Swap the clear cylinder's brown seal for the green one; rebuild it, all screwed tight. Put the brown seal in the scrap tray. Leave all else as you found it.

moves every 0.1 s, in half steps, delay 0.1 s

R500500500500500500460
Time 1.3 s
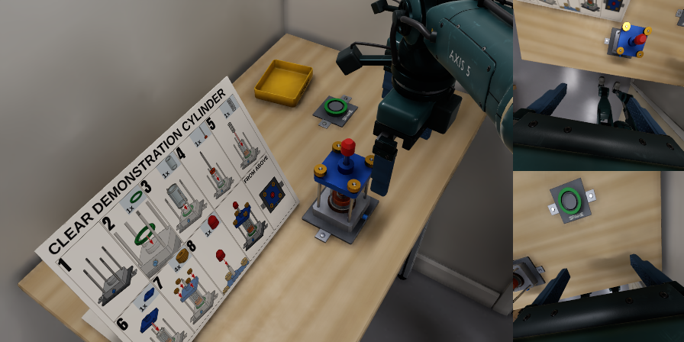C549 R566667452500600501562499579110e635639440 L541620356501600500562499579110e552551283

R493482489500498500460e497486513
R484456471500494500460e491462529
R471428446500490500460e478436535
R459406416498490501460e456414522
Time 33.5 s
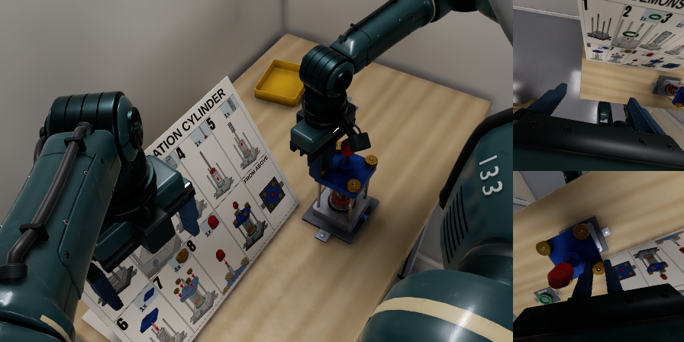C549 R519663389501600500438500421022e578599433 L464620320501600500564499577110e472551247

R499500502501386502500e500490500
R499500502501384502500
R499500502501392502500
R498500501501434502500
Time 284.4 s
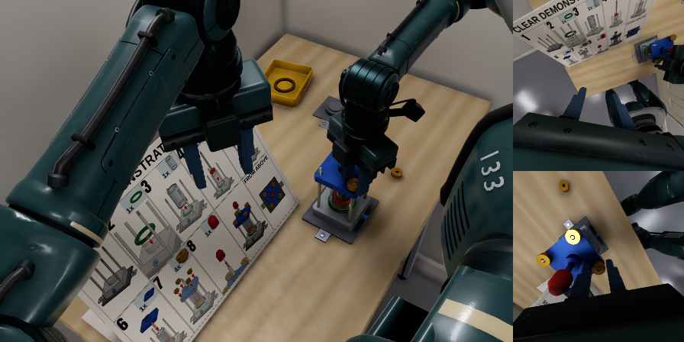C549 R532663380500600500558500418028e583598435 L485602338499600500594500533044e458568270

R500500500
R500500500500510500472
R500500500500550500500
R500500500500592500500
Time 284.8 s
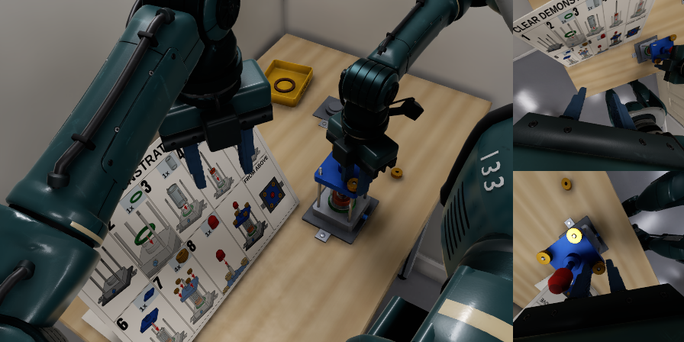C549 R533663380500600500551500414023e583598435 L485602338499600500594500533044e458568270

R498500501500612500500
R498500501500616500500
R499500502500614500500
R499500502500614500500
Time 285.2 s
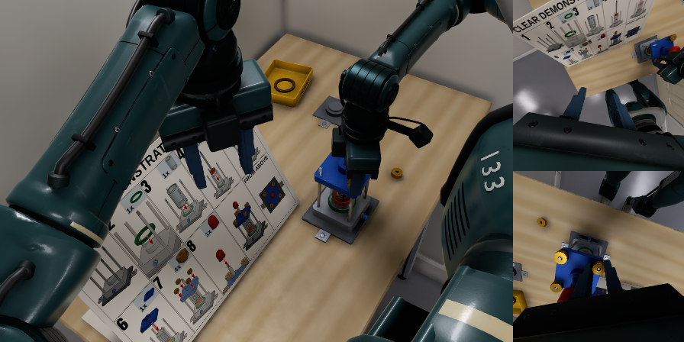C549 R533663379500600500481500402021e583601435 L485602338499600500594500533044e458568270

R499500502501616502500
R499500502501616502500e504510501
R499500504500616500500
R499500504500616500500
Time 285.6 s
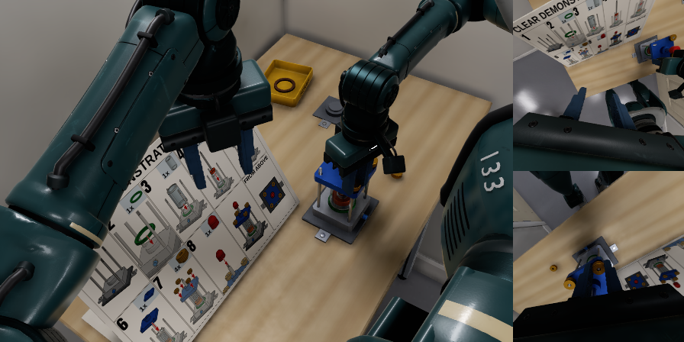C549 R532663379500600500412500452021e583604434 L485602338499600500594500533044e458568270

R501500504501616502500
R501500504501614502500
R502500506500614500500
R503500505500616500500e506512498
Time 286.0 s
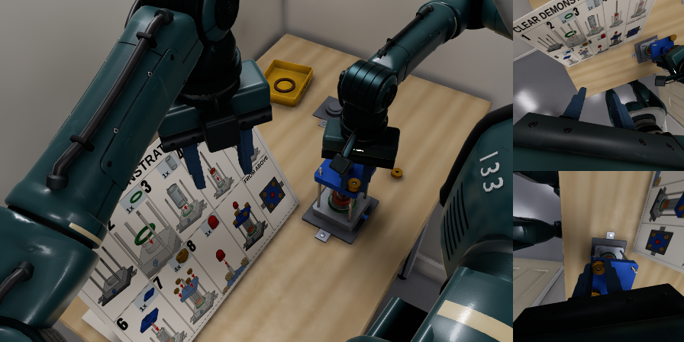C549 R532663379500600500407500537021e584608434 L485602338499600500594500533044e458568270

R503500505500616500500
R503500503500616500500
R503500503500616500500
R505500503500614500500
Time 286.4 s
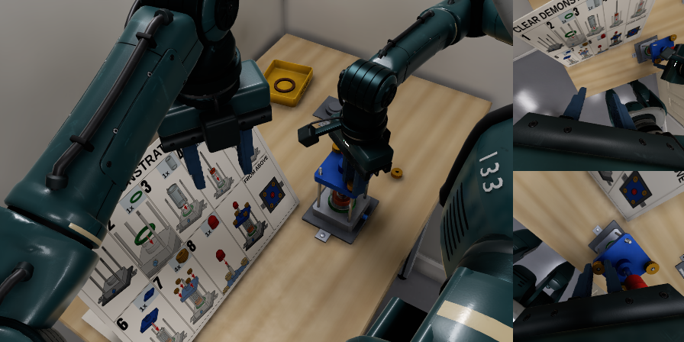C549 R532663379500600500480500598021e585613433 L485602338499600500594500533044e458568270

R505500503499614498500
R505500503499614498500e503514495
R504500501500616500500
R504500501500616500500
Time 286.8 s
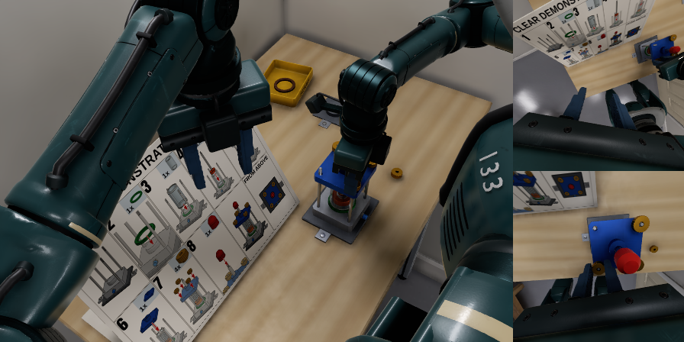C549 R532663380500600500554500584021e586616432 L485602338499600500594500533044e458568270

R504500501498614501500
R504500501498614501500
R502500499498616501500e504518493
R502500499498608501500
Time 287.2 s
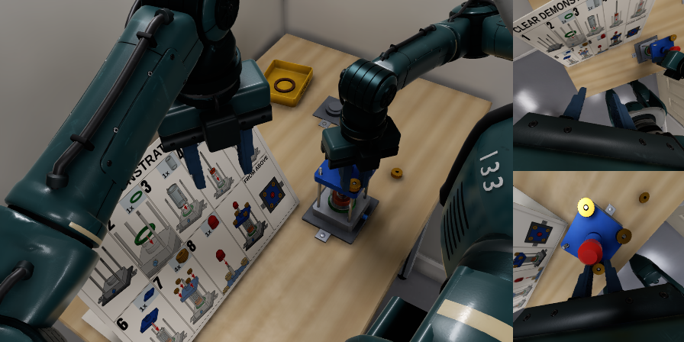C549 R532663380500600500599500512021e586621430 L485602338499600500594500533044e458568270

R502500499498566501500
R502500499500522500500
hold
hold
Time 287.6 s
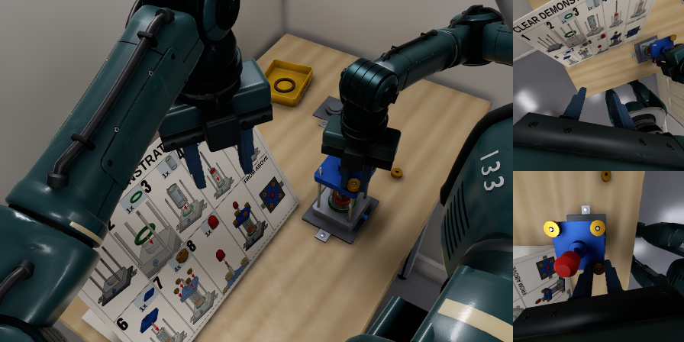C549 R532663380500600500592500461021e587624429 L485602338499600500594500533044e458568270

R500500500500450500515
R500500500500402500507
R500500500502386499500
R500500500500384500500
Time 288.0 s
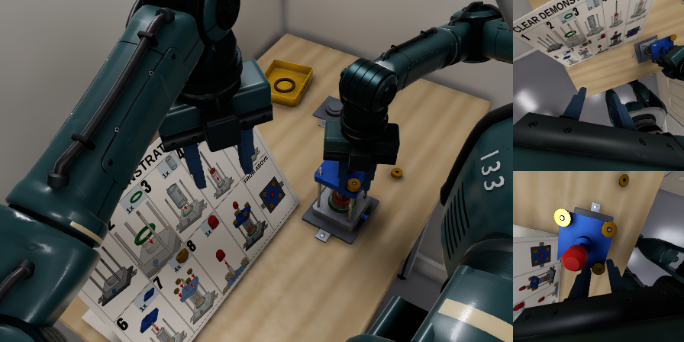C549 R532663380500600499600500497028e587622430 L485602338499600500594500533044e458568270

R500500500500384500500e499474511
R500500500500386500500
R500500500500386500500
R500500500500386500500
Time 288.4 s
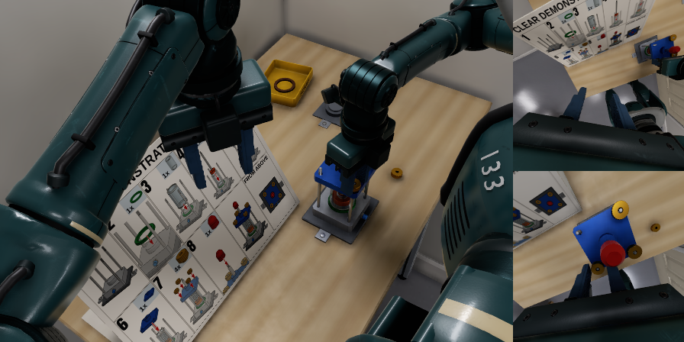C549 R532663380500600500557500582028e586616432 L485602338499600500594500533044e458568270

R500500500500384500500
R500500500502384499500e496476507
R500500500502386499500
R500498500500386500500
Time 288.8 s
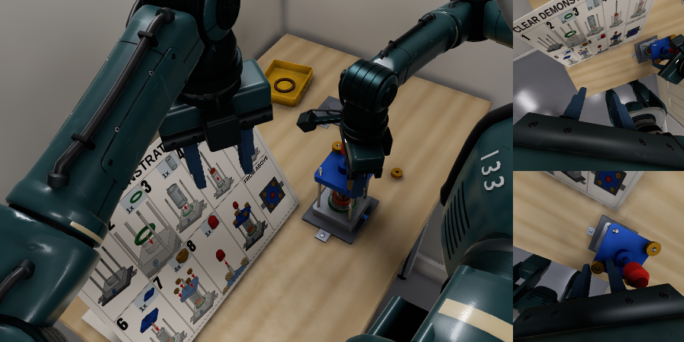C549 R532663380500600500484500599028e585612433 L485602338499600500594500533044e458568270

R500500500500384500500
R500500500500384500500
R500500500502386499500
R500500500502386499500e495476505
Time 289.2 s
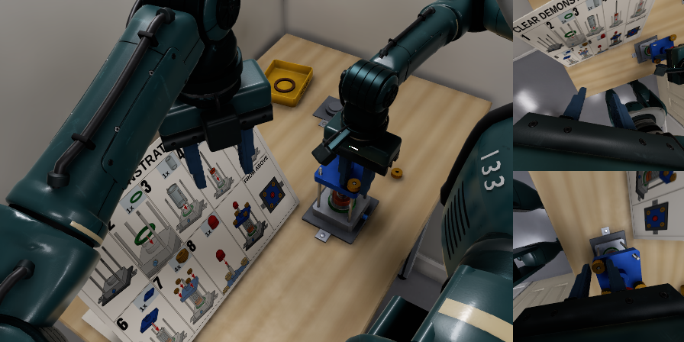C549 R532663380500600500409500541028e585608434 L485602338499600500594500533044e458568270

R500500500500384500500
R500498500500386500500
R500500500502386499500
R500500500502384499500
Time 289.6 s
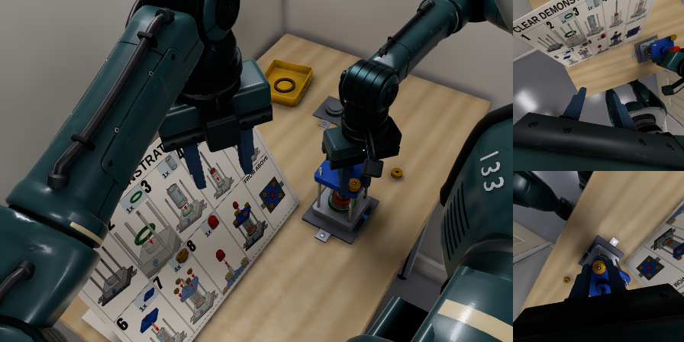C549 R532663380500600500410500456028e584604434 L485602338499600500594500533044e458568270

R498500501500384500500
R500500500500386500500
R500500500500386500500
R500500500500386500500e496478501
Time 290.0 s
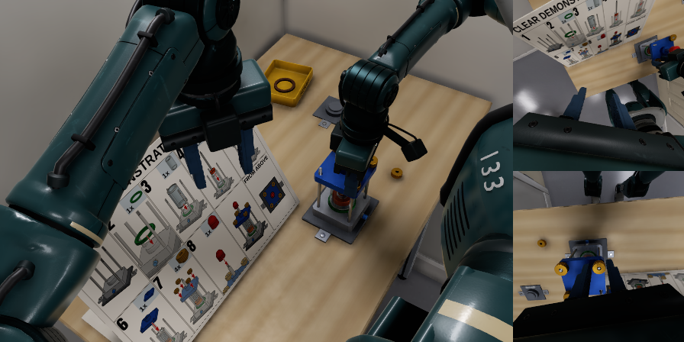C549 R532663380500600500467500406028e584602435 L485602338499600500594500533044e458568270

R500500500502386499500
R500500500502392499500
R500500500500432500500
hold
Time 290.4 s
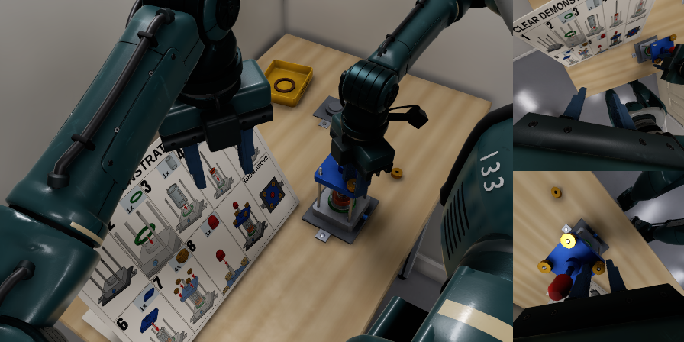C549 R532663380500600500549500413028e583598435 L485602338499600500594500533044e458568270

hold
hold
R500500500500550500472
R500500500500598500500
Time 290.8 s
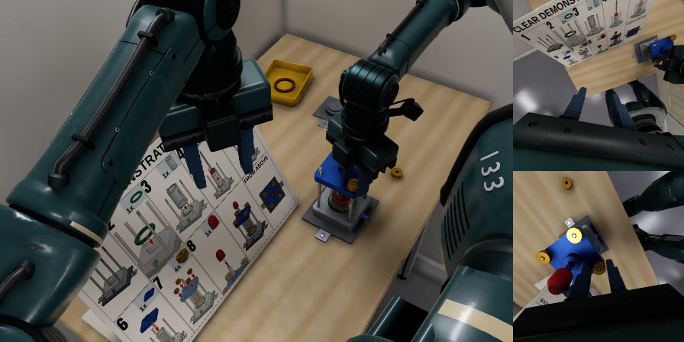C549 R532663380499600500558500418028e583598435 L485602338499600500594500533044e458568270

R500500500500614500500
R498500501500614500500
R499500502500614500500
R499500502498616501500e504510499
